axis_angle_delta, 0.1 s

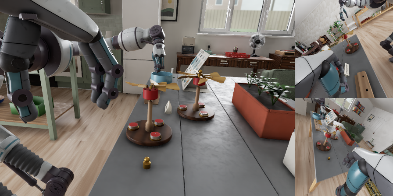R 498 -341 304, 0 0 -100, 71 71 0, 80, tips 21 8 153, 34 108 155, 9 108 155. L 573 510 173, 4 -10 -99, -29 95 -10, 4, tips 24 -40 133, 26 -76 136, 9 -54 93. Base. Camera 645 -587 406, -11 93 -34, 99 13 3

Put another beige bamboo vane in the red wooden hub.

right position: 0.0 0.0 0.0; rotation: -0.79 0.61 -0.05 0.1; gripper: 8.0; thumb: 0.0 0.0 0.0; index: 0.0 0.0 0.0; middle: 0.0 0.0 0.0
left position: -0.6 5.3 -4.4; rotation: 0.31 0.09 -0.95 4.3; gripper: 0.4; thumb: 0.0 0.0 0.0; index: 0.0 0.0 0.0; middle: 0.0 0.0 0.0
base: 0.0 0.0 0.0
